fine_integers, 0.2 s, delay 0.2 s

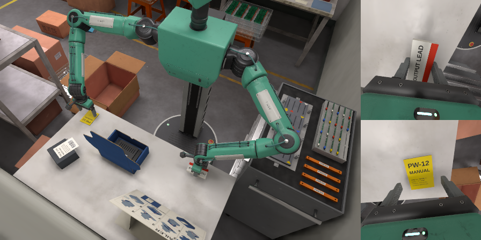R 385 -547 59, 0 0 -100, 1 -100 0, 97. L 449 223 62, 1 1 -100, -100 -2 -1, 52. Base. Camera 955 277 1249, -53 -19 -82, -41 91 5
38493,-54651,5872,31373,127,-42,9682,44915,22256,6180,-22355,21899,62,5232,0,0,0

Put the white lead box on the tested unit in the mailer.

38522,-54690,5827,31375,127,-45,9682,46181,14217,10146,-22131,22139,53,4969,6,-3,0
